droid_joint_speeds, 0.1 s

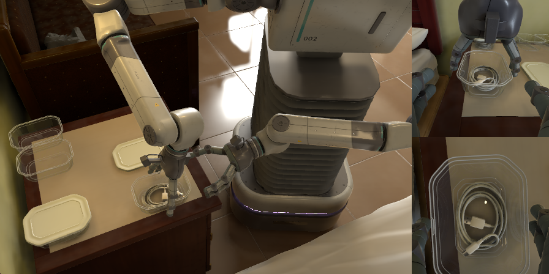R joints 1 86 -10 120 -128 71 17, 436 -458 588, 12 -29 -95, -92 -40 0, 126, tips 0 -74 146, 12 72 147, -12 72 147. L joints 62 0 -96 93 153 32 -18, 401 -354 624, 40 -89 -22, -91 -41 0, 118, tips 0 68 146, 12 -67 146, -12 -67 146. Torso joints 92. Camera 1012 -318 1424, -68 -2 -73, -4 100 1

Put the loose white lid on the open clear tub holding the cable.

[-0.03, 0.19, 0.04, 0.05, 0.14, -0.06, 0.07, 0.00, 0.000, 0.000, 0.000, 0.000, 0.000, 0.000, 0.000, 0.000, 0.000, 0.00, 0.00, 0.00, 0.00, 0.00, 0.00, 0.00, 0.06, 0.000, 0.000, 0.000, 0.000, 0.000, 0.000, 0.000, 0.000, 0.000, 0.001]
